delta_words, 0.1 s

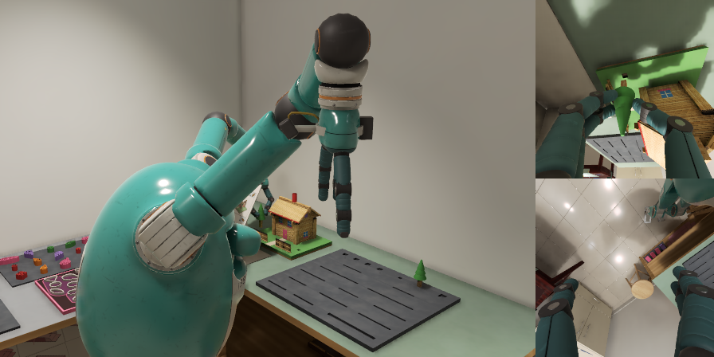R 100 264 748, 0 100 0, -1 0 100, 126, tips 0 -75 146, 12 74 147, -12 74 147. L -25 692 1906, 13 94 -31, 91 0 41, 20, tips 0 19 146, 12 -18 147, -12 -18 146. Base. Camera 789, 0 28 96, 100 0 0

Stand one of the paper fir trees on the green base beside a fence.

R right 0 L left 1 down 3 away 1 close 15t500494499i500504499m500504499 B500500500
